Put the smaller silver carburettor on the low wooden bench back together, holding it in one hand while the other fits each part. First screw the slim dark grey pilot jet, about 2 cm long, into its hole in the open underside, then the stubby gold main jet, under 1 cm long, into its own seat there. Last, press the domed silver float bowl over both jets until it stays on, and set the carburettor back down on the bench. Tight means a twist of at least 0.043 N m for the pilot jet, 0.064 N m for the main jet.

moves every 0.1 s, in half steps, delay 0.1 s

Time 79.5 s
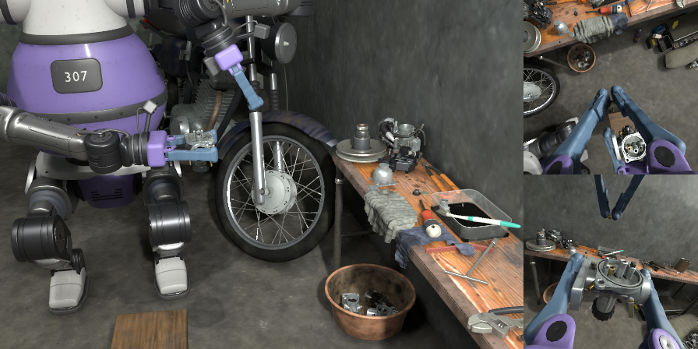C526 R474606505600501509509499400084e348593535 L492586511546589499514492401004e516541575

L429504474e459458450
L441522482e469490463
L452532489e475510469
L461534493499500503500e478514474
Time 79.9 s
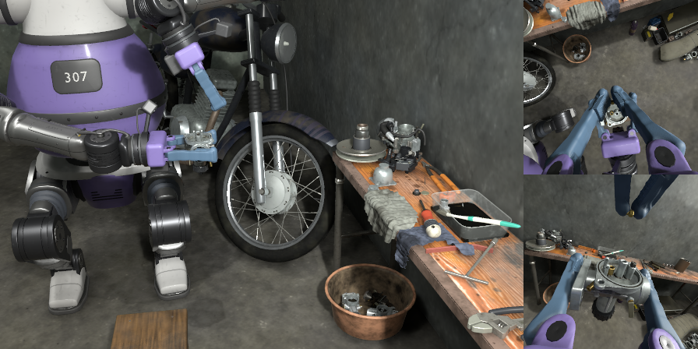C526 R474605505600501509509499400084e348593535 L476586504544590499515491401004e507532563

L474526495
L485516497
L493506500
hold
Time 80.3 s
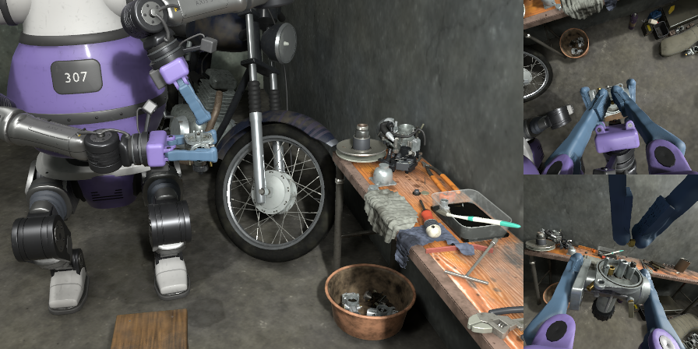C526 R474605505600501509509499400084e348593535 L469592503543590498515491401004e504535559

L500500500
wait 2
L500506500
L500512500
L501514502
